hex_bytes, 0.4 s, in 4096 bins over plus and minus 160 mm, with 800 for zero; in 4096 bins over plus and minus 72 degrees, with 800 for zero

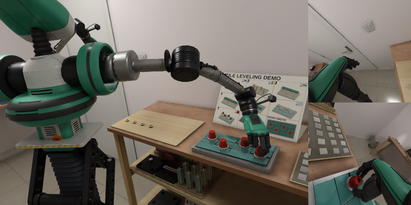R 349 496 720, 0 100 0, 0 0 -100, 34, tips 15 22 124, 24 72 125, 6 71 125, -9 40 64, -22 39 58. L -379 118 1344, 0 100 0, -18 0 -98, 96, tips 15 12 123, 21 -106 124, 4 -106 125, -13 -107 122, -28 -104 102. Base. Camera 1412, -4 33 94, 99 13 0

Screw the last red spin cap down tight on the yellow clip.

8168117F68027FE289A3780080080080080080080D80B7FF8008008008057FF80C800800800800800800000800800800800800800800800800800800800800800800800800800
